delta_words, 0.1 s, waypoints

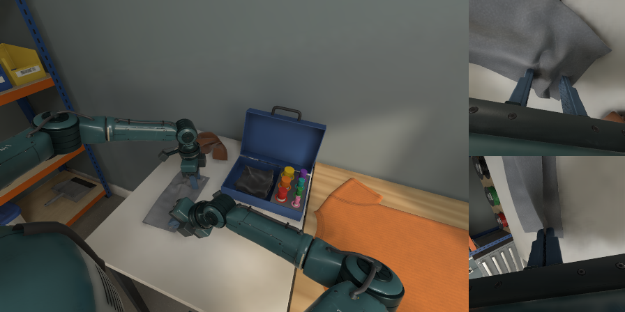R -146 577 379, -65 70 29, 68 71 -19, 2. L -107 590 562, 9 100 0, 2 0 100, 40. Base. Camera 605, 3 64 77, 100 -5 0

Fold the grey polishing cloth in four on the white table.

R up 1 tipaway 0 open 14 L down 1 tipaway 0 B500500500
